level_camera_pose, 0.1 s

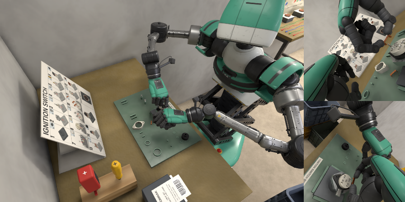R 40 643 561, -8 100 -3, 43 1 -90, 7, tips 18 31 107, 18 62 108, 7 44 64, -10 42 57, -22 41 52. L 28 656 445, -59 79 -18, 81 57 -15, 2, tips 17 -34 106, 18 -60 107, 6 -44 74, -10 -40 66, -21 -40 59. Base. Camera 745, 0 74 67, 100 0 0
R510661390492600497543501410007t500500500i500500500m500500500r500500500l500500500 L507664361441579482581557485002t500500500i500500500m500500500r500500500l500500500 B500500500

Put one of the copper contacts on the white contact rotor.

R510663390492600497543500410000t501502498i501496498 Lm500500499l499500499
